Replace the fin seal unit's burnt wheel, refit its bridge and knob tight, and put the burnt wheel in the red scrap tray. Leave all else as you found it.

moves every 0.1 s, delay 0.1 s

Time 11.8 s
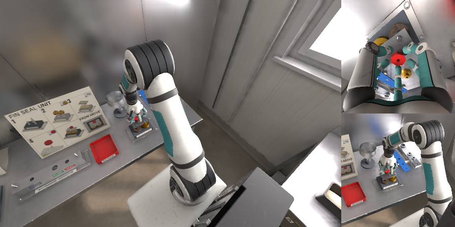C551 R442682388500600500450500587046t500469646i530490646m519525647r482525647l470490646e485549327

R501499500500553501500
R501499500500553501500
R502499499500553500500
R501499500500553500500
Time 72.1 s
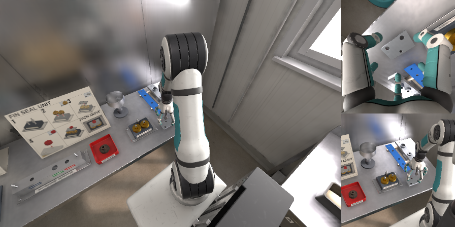C551 R490687394500600499443500582113t500435646i561480646m538552646r462552646l438480647e505546330

R500527499
R501524499
R501518499500499501500t500502500i498501500m499498500r502498500l502501500
R501513500t500506500i495502500m497495500r504496500l505502500
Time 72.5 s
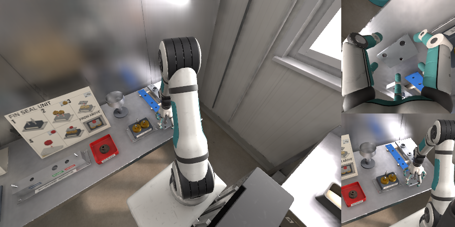C551 R490697393501600500443500583113t500435646i561480646m538552646r462552646l438480647e503551337

R501510499t500509500i491503500m495493500r506493500l508503500
Rt500511500i490503500m493491500r506491500l510503500
Rt500510500i500500501m493491500r507490500l511503500
Rt500504500i501499500m497496500r503496500l500499500
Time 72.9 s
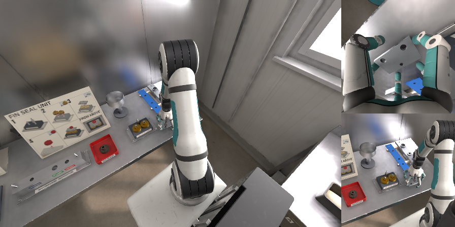C551 R490702393500600500443500582097t500444646i556482646m533546646r467546646l444482647e502554340

Rt500504500m497496500r503496500l499499500
Rt500505500i500499499m497496500r503496500
Ri500499500
Rt500505500m497496500r503496500
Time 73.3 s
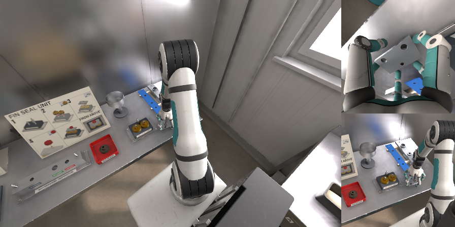C551 R490702393500600500443500582083t500450646i559481646m529540646r471540646l444482647e502554340

Rt500505500m497496500r503496500
Rt500505500m497496500r503496500
Rt500505500m497496500r503496500
Rt500504500m497496500r503496500
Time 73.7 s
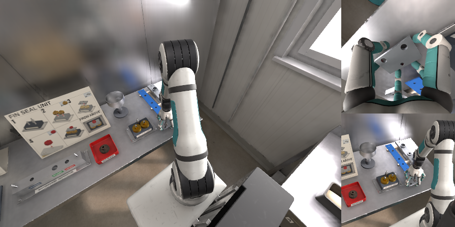C551 R490702393500600500443500582071t500457646i559481647m525535646r475535646l443482647e502554340

Rt500504500m497496500r503496500
Rt500502500r499500500
Rt500508498i487504500m494491497r507490497l513504499
Rt500517494i474509496m487481491r514480491l526508495
Rt500524489i464512491m481473484r520472484l536512490
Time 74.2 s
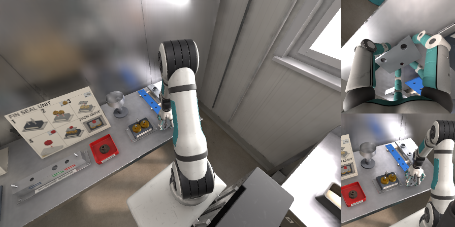C551 R490702393500600500443500582062t500461647i557481647m522531646r478532646l445482647e502554340

Rt500524489m484474485r516474485
Rm490475488r510475488
Ri465510491m496476490r503476490l535510490
Rt500524490m498475491r502476491l534507491
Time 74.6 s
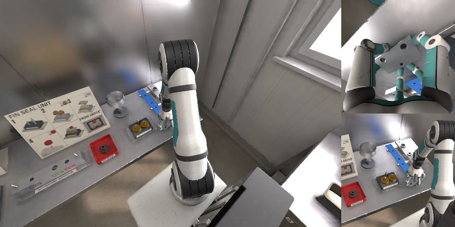C551 R490702393500600500443500582053t500461646i556482646m514529644r486529644l446485646e502554340

Rr501475491
R500498500m499475491r501475491l535507491
R500491500
R501482499m501474491r500475491
R501468499m502474491r499475491l535507490
R500457499i465511491r498475491
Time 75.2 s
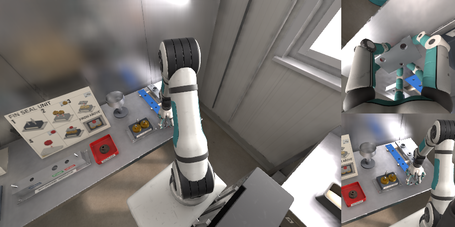C551 R490699393500600500443500582053t500460646i556482646m514529644r486529644l446484646e503552337

R494451498m503474491r497475491
R487453496
R472467495m505474491r496475492
R457483493
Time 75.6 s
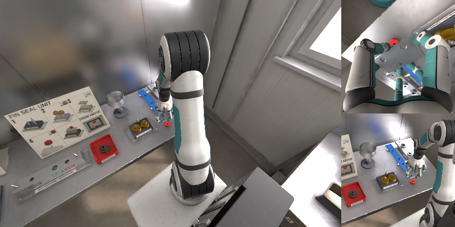C551 R486678393500600500443499582054t500460646i556482646m515528644r485528644l447484646e504543325

R449494491t500525489i464511490m507474491r494475492
R448498491500500500500
R449499490
R450499490i464508491m503477492r496477492l535508490
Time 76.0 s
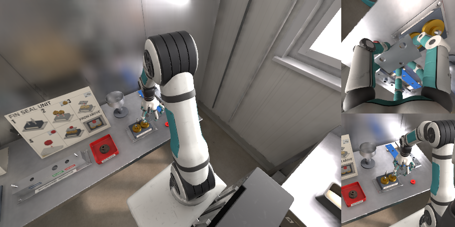C551 R464675389501600500443500582056t500458646i556484646m520526644r482527645l447483646e498542322

R455500491
R462502493i464505491m501478492r497478492
R476506496
R490510498i463504491m501479493r497479493l536507490
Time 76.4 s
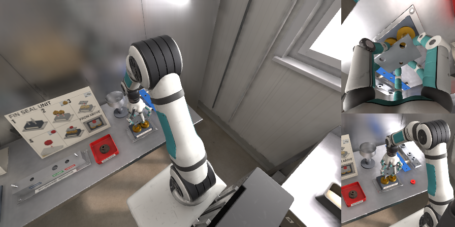C551 R446676385501600500443500582055t500458646i556484646m520526644r481526645l447483646e489545322

R498507499
hold
Ri463503491m501480493r497479493
hold
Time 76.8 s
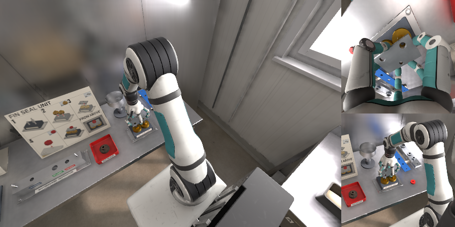C551 R444679385500600500443500582056t500458646i556484646m520526645r481527645l447483646e487547324

hold
R501499500i463502491m501481494r497480494l536506490
hold
R502499500i463501491l536505490
hold
Ri463500491m501482494r497481494
hold
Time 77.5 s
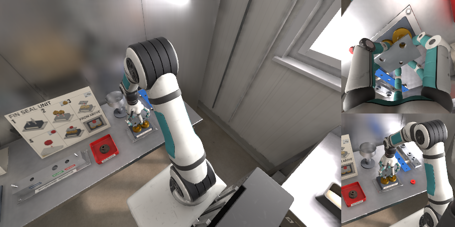C551 R445679385500600500443500582056t500458646i556483646m520526645r481527645l447483646e487547324

hold
R500502502500501500500
R499505504l536504490
R500507503500501500500
R501507501500501500500
Rt500528489m501483495r497482494l537503490
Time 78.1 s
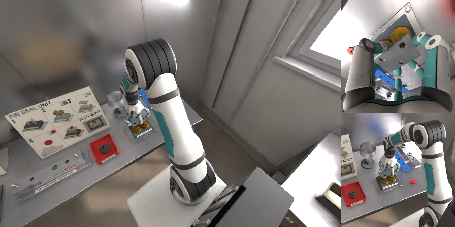C551 R444681386500600500444500583056t500458646i556483646m520526645r481527645l447483646e486548325

R501501500
hold
hold
R501502500
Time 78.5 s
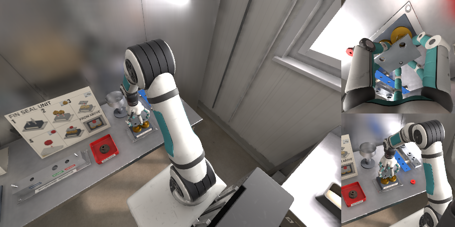C551 R444683386500600500444500583056t500458646i556483646m520526645r481527645l447483646e485549326

R501505499
R501507499
R501507499
R502506500
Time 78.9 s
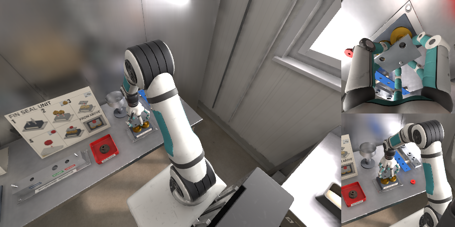C551 R444685386500600500444500583056t500458646i556483646m520526645r481527645l447483646e485550327

R501504500
R501502500
hold
hold
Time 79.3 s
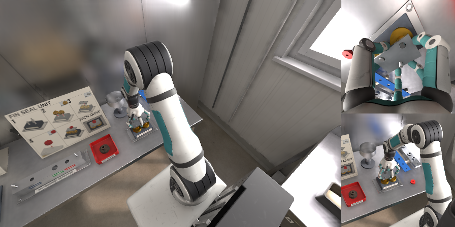C551 R444687387500600500444500583056t500458646i556483646m520526645r481527645l447483646e484551328

Rt500515496i481503498m499493498r501493498l519503497
Rt500499500i500500501m500499500r500499500l501500500
Ri501500500m501500500r499500500l499500500
Ri500499500m501500500r498500500
Rt500500499i500499500m502500500r498500500
Ri500499500m502501500r498501500l500499500
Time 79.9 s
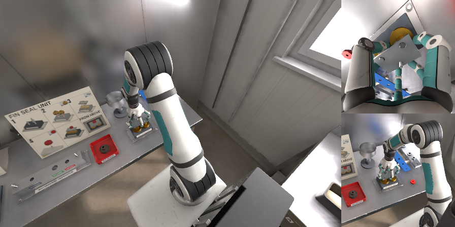C551 R444687387500600500444500583061t500455646i558483647m521528646r480529646l444482646e484551328

Rt500496500i504498500m504504500r496504500l496498500
Rt500489500i508496499m509512500r490512500l492497500
Rt500486500i510495500m512517501r488516501l489496500
Rt500487500i510496500m512518501r487517501l489497500
Rt500489500i510497500m510515501r490514501l490497500
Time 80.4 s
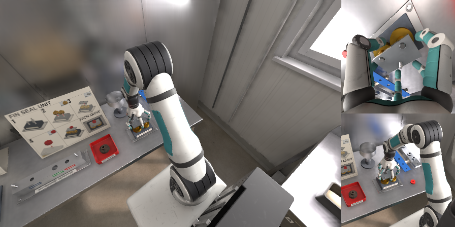C551 R444687386500600500444500583089t500443646i567478646m530540646r470541646l436479647e484551328

Ri506498500r493509500l494498500
Ri502499500l498499500
Rt500499500i499500500l501500500
R501495500i498501500l502501500
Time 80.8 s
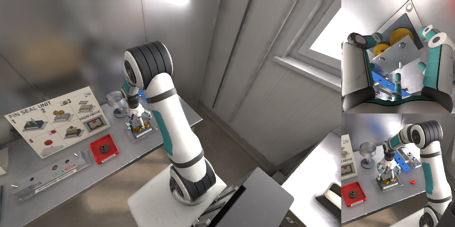C551 R444687387500600500444500583113t500435646i573476647m538552647r462552647l429477647e484551328

R501487500i497501500l502501500
R504478500500498500500i497501500l503501500
R508471499500493500500i497501500l503501500
R517474501500487500500i497501500m498498500r502497500
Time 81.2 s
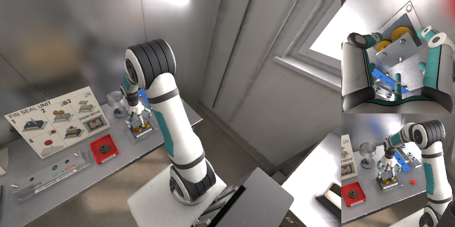C551 R444683387500600500443500582113t500435646i571477647m538552647r462552647l431477647e486549326

R529486503500484500500t500504500i495502500m496495500r504495500l505502500
R538496505500483500500t500508500i492502500m494492500r506492500l507502500
R540499505500482500500t500509500i490503500m494491500r507491500l510503500
R539499504500482500500i489503500m493491500r507490500l511503500
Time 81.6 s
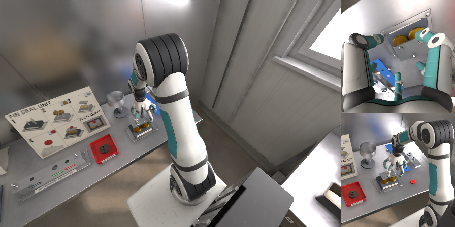C551 R457676388500600500424500565101t500440646i564479646m534547647r466546647l437480647e493544322

R539499503500482500500t500504500i489504500m493491500r507490500l511504500
R540499504500482500500t500505500i489504500m497496500r503496500l511504500
R540499505500482499500t500507500i489504500m497496500r503496500l511504500
R539502504500482499500t500510500i489504500m498496500l511503500
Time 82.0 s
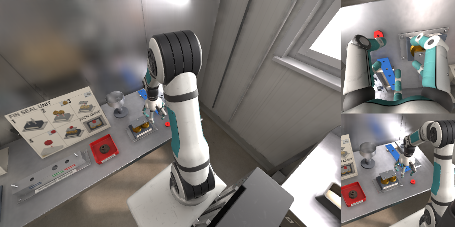C551 R472675390499600500411499546083t500446646i553483646m528538647r473537647l448483647e500542322

R537506504500482499500t500505500i495501500l505501500
R532514503500483500500t500505500i495501500l505501500
R525523502500483500500i497501499m497496498r503496499l504501499
R516525501500486499500t500508498i489504497m493491496r508490497l511504497
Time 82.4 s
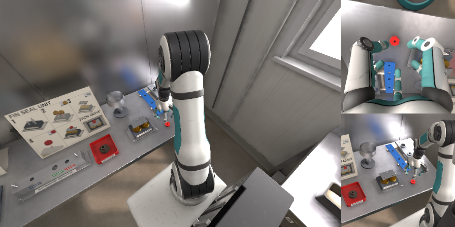C551 R488680393499600500402499517072t500455646i543486647m526535647r474535647l458486647e504542324

R507521500501490499500t500502500i498501500m500501500r501500500l501501500
R502513499501493500500r498503501
hold
hold
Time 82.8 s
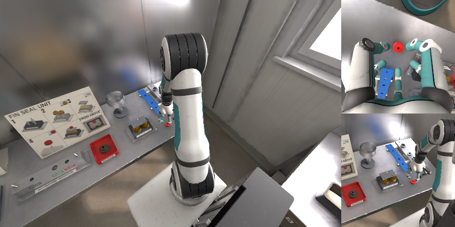C551 R491688393500600500400500503067t500458646i540487646m524534646r476533646l461487646e505546330

Rt500499500
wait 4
R500499499
hold
hold
hold
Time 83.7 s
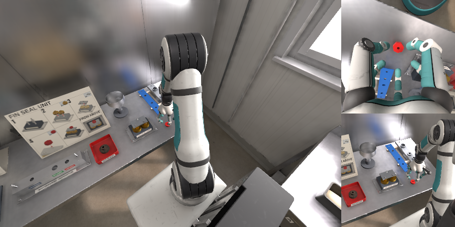C551 R491688393500600500400500503070t500457646i540487646m525535647r475535647l460487647e505546330

R501507499500494500500t500501500i499500500m499498500r501498500l502500500
R501516499500488500500t500504500i496501500m497496500r503496500l505501500
R501521499500484500500m497496500r503496500
R501522499500483500500t500504500i496501500m497496500r503496500l505502500
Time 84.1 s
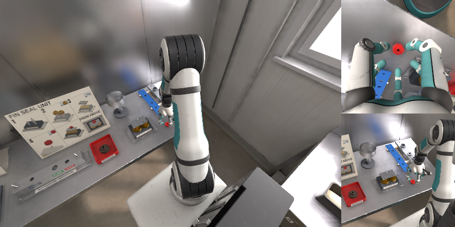C551 R491693393500600500400500492065t500459646i539487646m524533647r476532647l462487647e504548333

R501522498500487500500t500504500i496501500m497496500r502496500
R501520498500491500500t500506500i495502500m497496500r503496500l504502500
R501516499t500508500i492503500m496494500r504494500l506502500
R501512499t500510500i490503500m495493500r506493500l509503500
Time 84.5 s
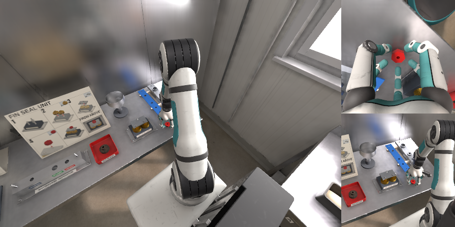C551 R491702392500600500403500474054t500465646i534489646m520528647r479528647l467489647e503553339

R501506499t500511500i489503500m494491500r507491500l510503500
Rt500511500i489504500m493490500r507491500l511504500
Rt500511500i489504500m493490500r507490500l511504500
Rt500505497i493503496m495493496r506492495l508502496
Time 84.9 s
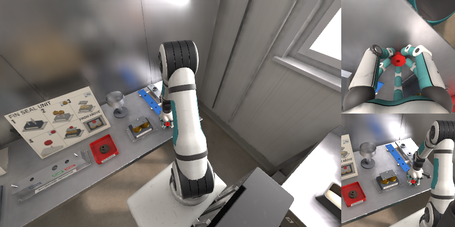C551 R491705392500600500403500474034t500476647i523492647m515520648r485521648l477493647e502555341

Rt500513491i482506488m488483487r513482486l518506488
Rt500521485i472509478m482475477r519473476l529509478
Ri472510480l528509480
Ri474510482m483477481r517475480
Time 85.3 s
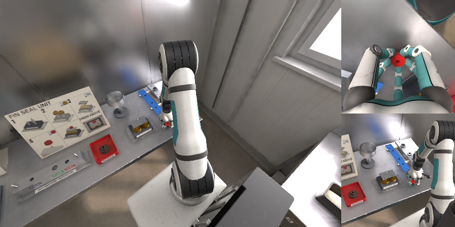C551 R491705392500600500403500474030t500477646i521492645m513518646r487519646l478493646e502555341

hold
Rr516474480
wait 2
R500491499500498500500
R500481499500496500500
R501468499500492500500
